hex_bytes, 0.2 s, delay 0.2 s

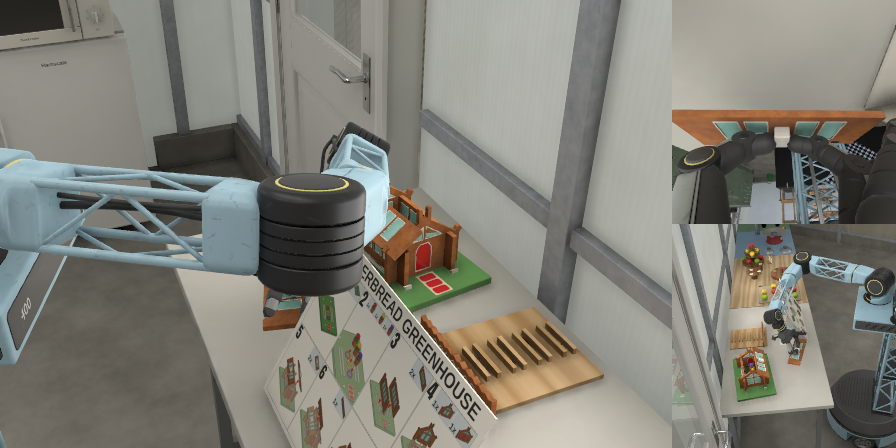R -110 789 1110, -49 86 -9, 7 -6 -100, 13, tips 0 -22 157, 30 126 155, 0 14 159, -30 124 158. Camera 879, -1 52 86, 100 2 0

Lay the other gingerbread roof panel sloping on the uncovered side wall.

82A716693939871A8AFFF800800800800800800800800800800800800
